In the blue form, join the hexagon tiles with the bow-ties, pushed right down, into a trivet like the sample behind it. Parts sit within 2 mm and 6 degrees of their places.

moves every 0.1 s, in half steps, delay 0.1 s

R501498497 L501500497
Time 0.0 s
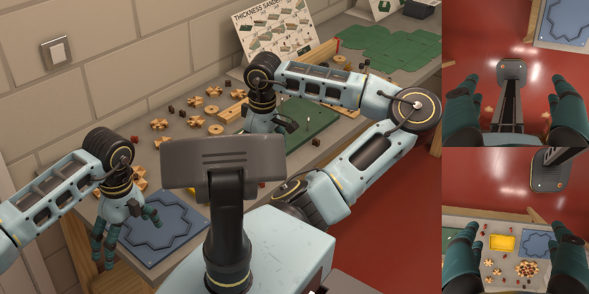C538 R515681473500600500437500422112t519434631i519566631m481566631r481434631e582633436 L445684412500600500563500578112t519566631i519434631m481434631r481566631e400642352

B499499502
B497495506
B494490512
B490485518
B487480524
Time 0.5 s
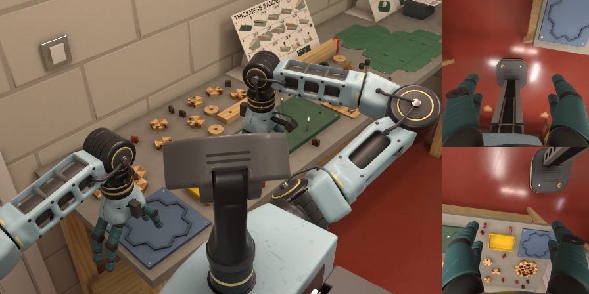C538 R514681474500600500439500421112t519434631i519566631m481566631r481434631e582633438 L446684412500600500561500580112t519566631i519434631m481434631r481566631e402642351

B484475530
B481470536
B478466541
L501498497 B476461546
B473457551
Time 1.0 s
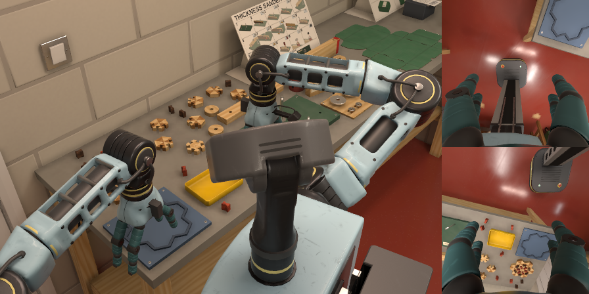C538 R516681480500600500450500414112t519434631i519566631m481566631r481434631e587633452 L455684410500600500550500586112t519566631i519434631m481434631r481566631e418642345

B471453556
B469450560
B468446564
B466443568
B465440571
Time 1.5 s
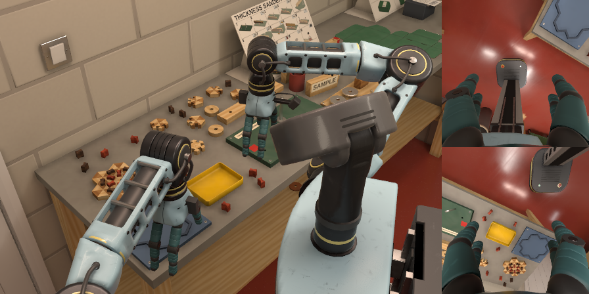C538 R515681491500600500469500405112t519434631i519566631m481566631r481434631e591633478 L471683410500600500531500595112t519566631i519434631m481434631r481566631e447642339

R502500499 B464438573
B463437575
B462435577
B461434578
B461433578
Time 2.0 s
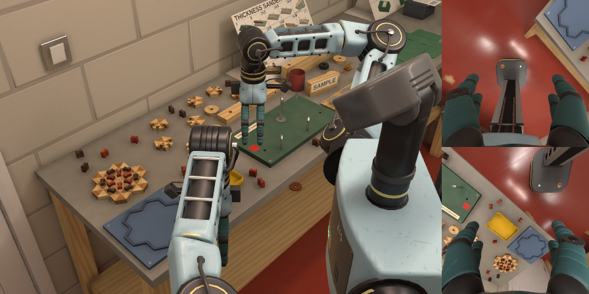C538 R511681507500600500499500400112t519434631i519566631m481566631r481434631e585633519 L492684416501600500501500600112t519566631i519434631m481434631r481566631e494642341

B461434578
B461434579
B461434578
B462435576
B463437574
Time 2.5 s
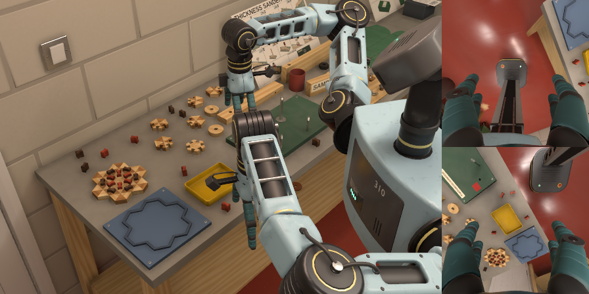C538 R503681518500600500524500403112t519434631i519566631m481566631r481434631e574633546 L509684426501600500476500597112t519566631i519434631m481434631r481566631e526642352

B464439572
B465442570
B467444566
B469447563
B470451559
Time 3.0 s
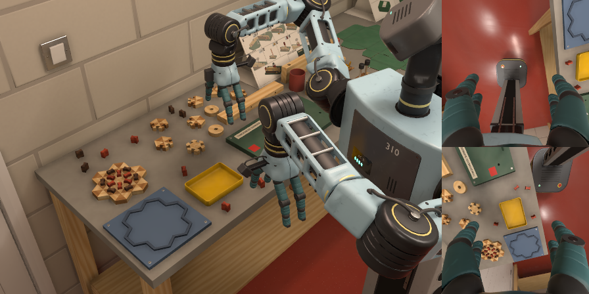C538 R493681527500600500548500412112t519434631i519566631m481566631r481434631e554633572 L522683439500600500452500588112t519566631i519434631m481434631r481566631e557642372

B472455554
B474459549
B477463544
B480467539
B482472534
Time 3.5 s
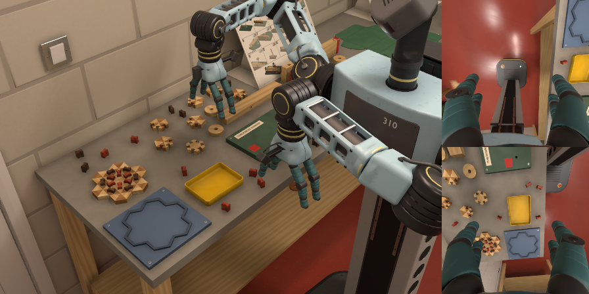C538 R484681532500600500564500423112t519434631i519566631m481566631r481434631e533633590 L529683451500600500436500577112t519566631i519434631m481434631r481566631e579642395

B485477528
B488482522
B492487516
B495492510
hold
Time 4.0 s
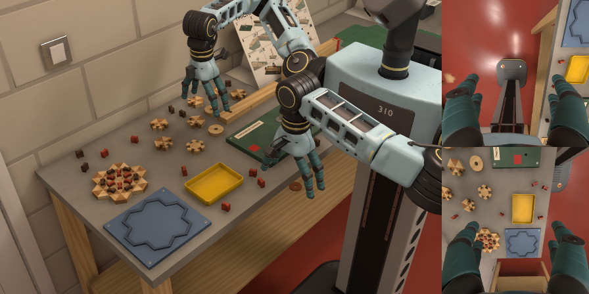C538 R480681533500600500569500428112t519434631i519566631m481566631r481434631e525633595 L531683456501600500431500572112t519566631i519434631m481434631r481566631e585642403

hold
hold
hold
hold
hold
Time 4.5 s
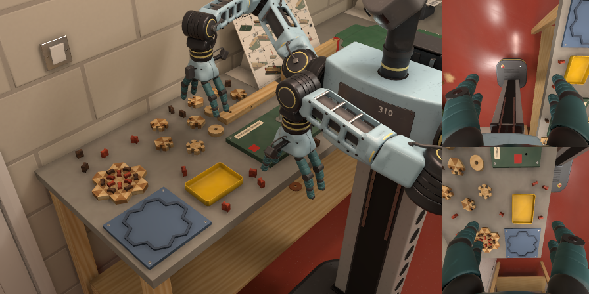C538 R480681533500600500569500428112t519434631i519566631m481566631r481434631e525633595 L531684456501600500430500572112t519566631i519434631m481434631r481566631e586642404

hold
hold
hold
R504504500 L504504500
R503518501e500518500 L503518501e498518501
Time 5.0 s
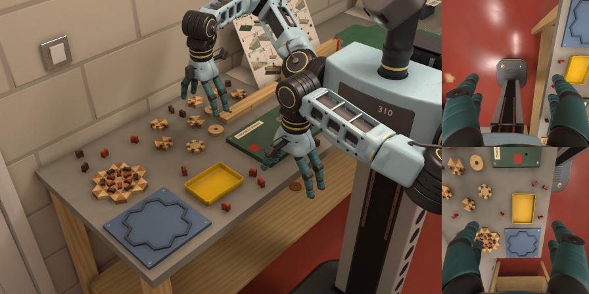C538 R480681533500600500569500428112t519434631i519566631m481566631r481434631e525633595 L531684456501600500430500572112t519566631i519434631m481434631r481566631e585642404

R503534501e497536499 L503534501e498536501
R503542501e497550499 L503544501e499548503
R502538499e497544499 L502538499e498542501
Re497528499 L504524500
R504508500
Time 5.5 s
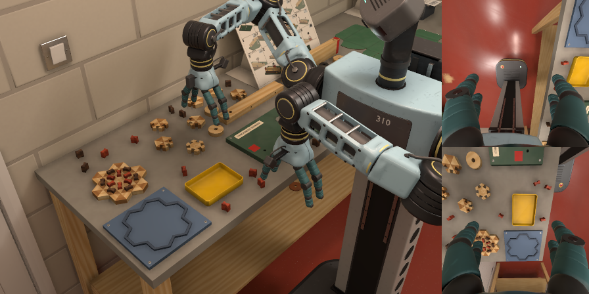C538 R480689533500600500569500428112t519434631i519566631m481566631r481434631e525641595 L531691456501600500430500572112t519566631i519434631m481434631r481566631e585650404

L504502500
hold
hold
hold
R501500502
R490502512499496503500
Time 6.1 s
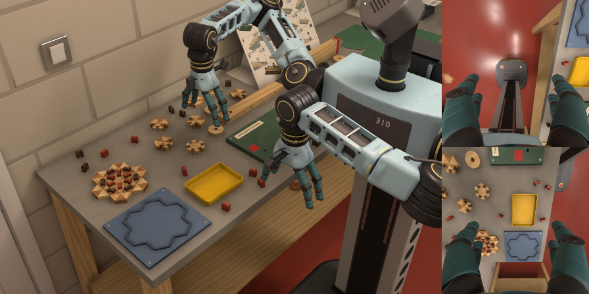C538 R480689533500600500569500428112t519434631i519566631m481566631r481434631e525641595 L531692456501600500430500572112t519566631i519434631m481434631r481566631e585651404

R472506533497490504500e506520512
R448516561497480506500e508538520
R432530590495472507500e512556528
R426548613497464508500e516568530
R431568626501458506500e515578528
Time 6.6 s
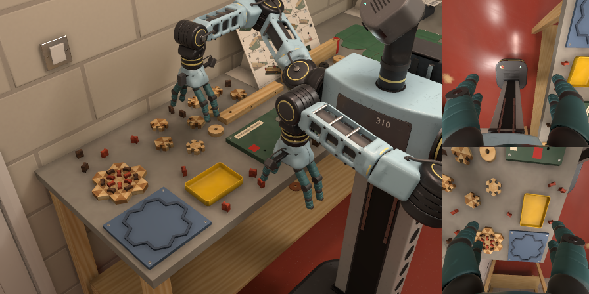C538 R469694547497600496580500439112t519434631i519566631m481566631r481434631e527649599 L531692456500600500430500572112t519566631i519434631m481434631r481566631e585650404

R442584627505454502500e510584524
R458592614508452498500e504578516
R474586593510458497500e497566508
R486570564509466495500e501550506
R495544539506480499500e499532503
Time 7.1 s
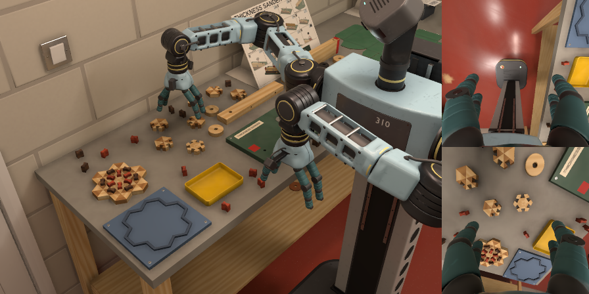C538 R460711569499600498594500466112t519434631i519566631m481566631r481434631e529663603 L531692456500600500430500572112t519566631i519434631m481434631r481566631e586651404

R500520518504490500500
hold
hold
hold
R502498499500500500500
hold
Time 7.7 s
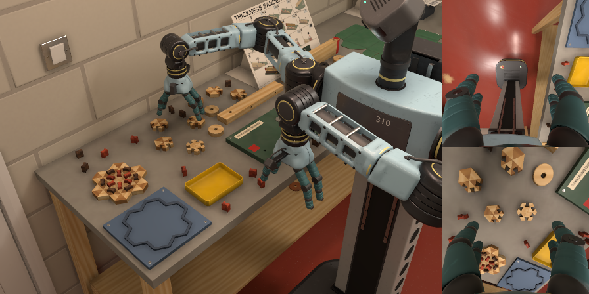C538 R459715572500600500596500472112t519434631i519566631m481566631r481434631e529666603 L531692456501600500430500572112t519566631i519434631m481434631r481566631e586650404

R504494500t500509500i500491500m500491500r500509500
R506482499t500512500i500488500m500488500r500512500
R515488499t500511500i500489500m500489500r500511500
R526522498500502500500t500511499i500489499m500490499r500510499
R537562497t500511500i500489500m500489500r500511500
R543590496500502500500t500511500i500489500m500489500r500511500e531506507
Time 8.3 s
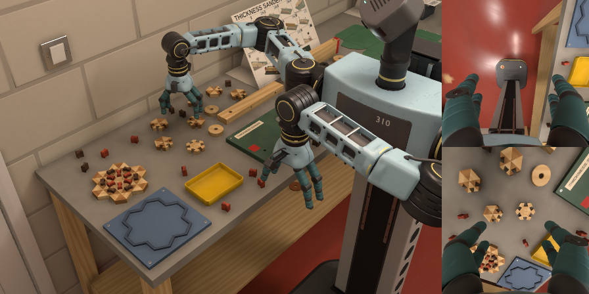C538 R461714572500600500596500472089t519448631i519553631m481553631r481447631e530666604 L531692456501600500430500572112t519566631i519434631m481434631r481566631e585650404

R542596494500502500500t500512500i500488500m500488500r500512500e525508505
R534586496t500505500i500490500m500490500r500510500
R525566496t500505500i500496500m500496500r500504500
R515546499t500501500m500500499r500500499
R509528500t500506499i500493499m500493499r500507499
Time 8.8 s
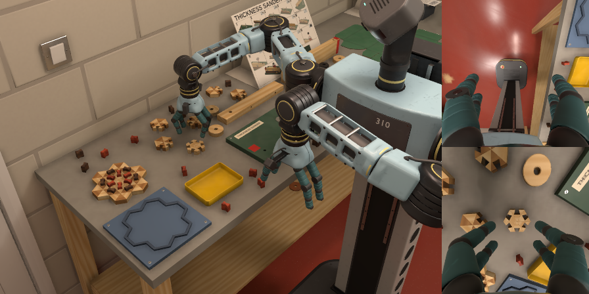C538 R468734571500600500595500470060t519462631i519538631m481539631r481461631e536667605 L531692456501600500430500572112t519566631i519434631m481434631r481566631e585651404

Rt500501500i500498500m500498500r500502500
Rt500506499i500492499m500491499r500509499
Rt500499500i500501500m500501500r500499500
Rm500501500r500499500
hold
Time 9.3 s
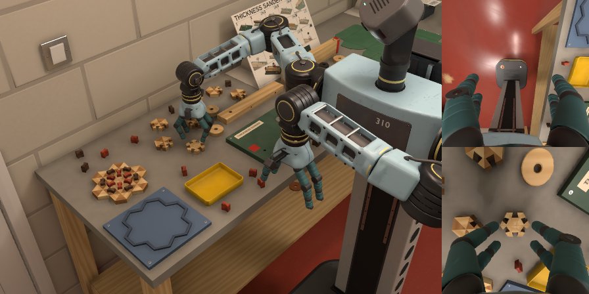C538 R469737571500600500595500470053t519465631i519534631m481535631r481465631e536667605 L531692456501600500430500572112t519566631i519434631m481434631r481566631e585651404

hold
hold
R504498500
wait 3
R502518499500502500500
R502538499
R503550501e491510500
R503548501
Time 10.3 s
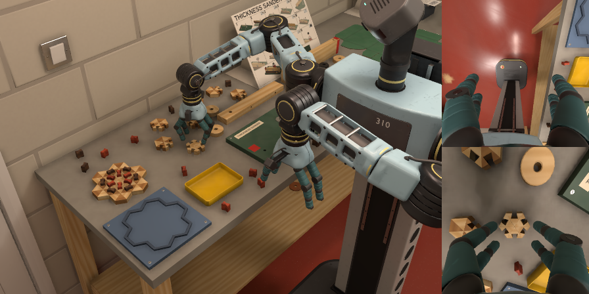C538 R469740571500600500595500470055t519464631i519536631m481536631r481464631e535667605 L531692456501600500430500572112t519566631i519434631m481434631r481566631e585651404

R503538501
R504528500
R504514498
R502506499
hold
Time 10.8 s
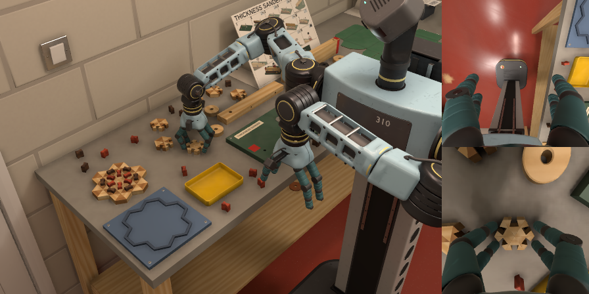C538 R469748571500600500595500470055t519464631i519536631m481536631r481464631e533668604 L531692456501600500430500572112t519566631i519434631m481434631r481566631e586650404

hold
hold
Rt500505500i500495500m500495500r500505500
hold
Rt500505500i500495500m500495500r500505500
Rt500504500i500495500m500495500r500505500
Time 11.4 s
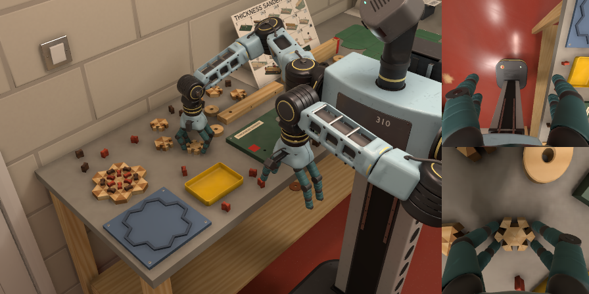C538 R469748571500600500595500469049t519468631i519533631m481533631r481467631e533668604 L531692456501600500430500572112t519566631i519434631m481434631r481566631e585650404

Ri500495500m500496500r500504500
Ri500497500
Rt500503499i500495499m500496499r500505499
Rt500506499i500490498m500490498r500510498
R503494501t500506499
R503480501
R504460498
R501436488498502501500
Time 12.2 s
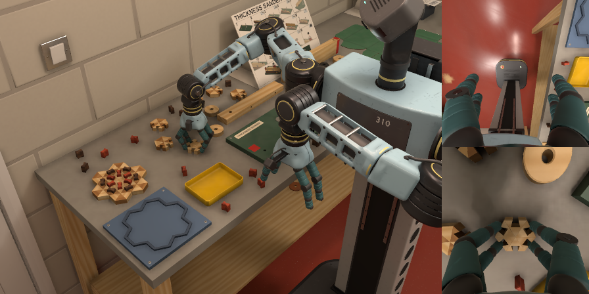C538 R469747571500600500595500469041t519471631i519529631m481529631r481471631e533668604 L531692456501600500430500572112t519566631i519434631m481434631r481566631e585650404

R496420471498506501500e500500500
R485428436500510500500e467506493
R474448403500516500500
R467472375500520500500
R465486367500522500500
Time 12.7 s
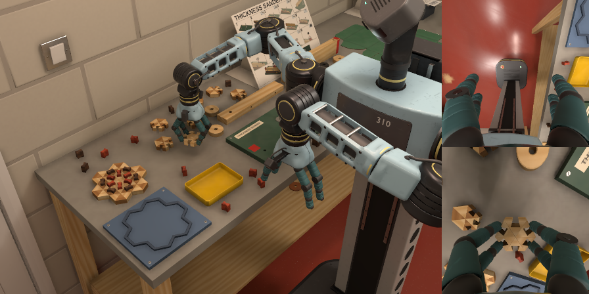C538 R466734562500600500593500464041t519471631i519529631m481529631r481471631e530668603 L531692456501600500430500572112t519566631i519434631m481434631r481566631e586651404

R466494365500522500500
R467496364498522501500
R467498364498522501500
R467498364498522501500
R466498365498522501500
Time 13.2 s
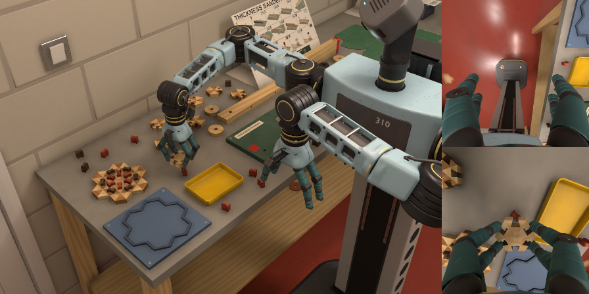C538 R458732533500600501586500449041t519471631i519529631m481529631r481471631e506669592 L531692456501600500430500572112t519566631i519434631m481434631r481566631e585650404

R466498365498522501500
R466500365498522501500
R466502366498522501500e432506391
R468506374497520504500
R472512386497518504500
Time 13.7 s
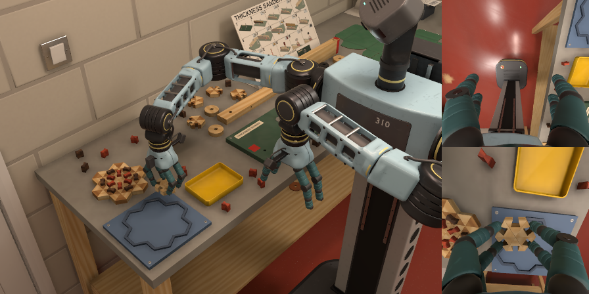C538 R450733504501600500577499436041t519471631i519529631m481529631r481471631e488672570 L531692456501600500430500572112t519566631i519434631m481434631r481566631e585650404

R478522410499514503500
R484528434499510503500
R490528463499506503500
R496524484
R501516497
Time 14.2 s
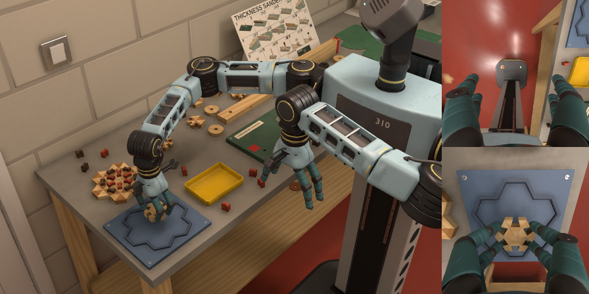C538 R445737485501600500570500428041t519471631i519529631m481529631r481471631e481673552 L531692456501600500430500572112t519566631i519434631m481434631r481566631e585650404

hold
hold
hold
R501506502500498500500
R499514503
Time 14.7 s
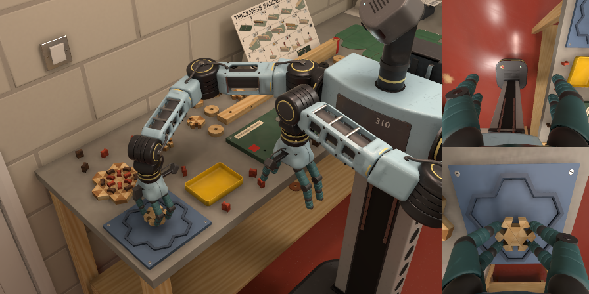C538 R445740484500600500570500428041t519471631i519529631m481529631r481471631e481674551 L531692456501600500430500572112t519566631i519434631m481434631r481566631e585650404

R501522502499496498500
R500524500
R502522499
R503516501
hold
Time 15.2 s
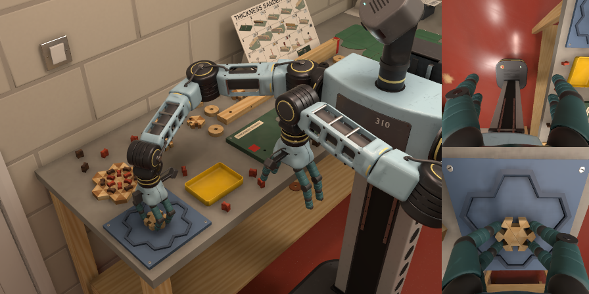C538 R444744485501600500571499429041t519471631i519529631m481529631r481471631e481676551 L531692456501600500430500572112t519566631i519434631m481434631r481566631e585650404

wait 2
Rt500504500i500493499m500493499r500507499
Rt500501500i500498500m500498500r500502500
Rt500499500i500501500m500501500r500499500
Rt500497500i500503500m500503500r500497500
Rt500495500i500505500m500505500r500495500
Rt500494500i500506500m500506500r500494500
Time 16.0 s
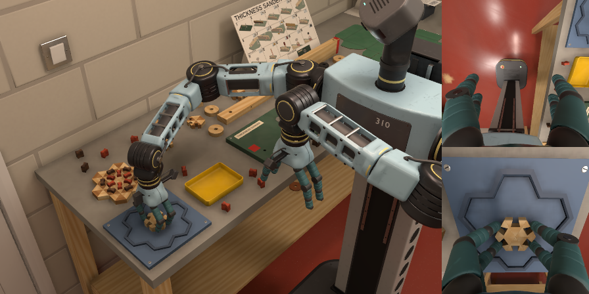C538 R444745485501600499571499429047t519468631i519532631m481532631r481468631e481676551 L531692456501600500430500572112t519566631i519434631m481434631r481566631e585650404

Ri500504500r500496500
hold
Rm500501500
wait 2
R502480499
R502460504
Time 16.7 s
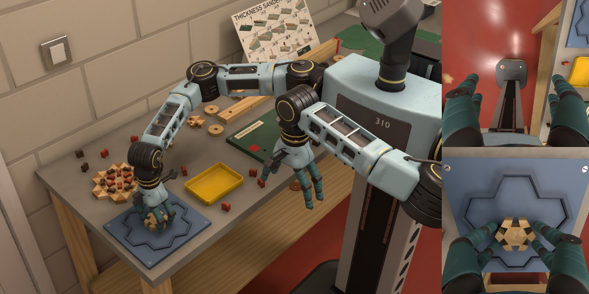C538 R444745485501600499571499429055t519464631i519536631m481536631r481465631e481676551 L531692456501600500430500572112t519566631i519434631m481434631r481566631e585650404

R501442524501502502500
R499436550
R495448586500504500500
R494464614500504500500
R497482632502506499500
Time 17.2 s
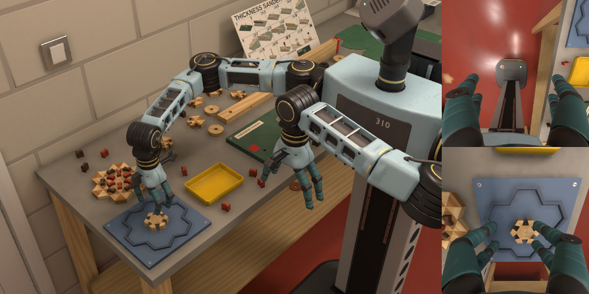C538 R443734497500600499569500428055t519464631i519536631m481536631r481465631e484672562 L531692456501600500430500572112t519566631i519434631m481434631r481566631e585650404

R501492637502506499500
R505496639502506499500
R509498638502506499500
R511498638502506499500
R516498638
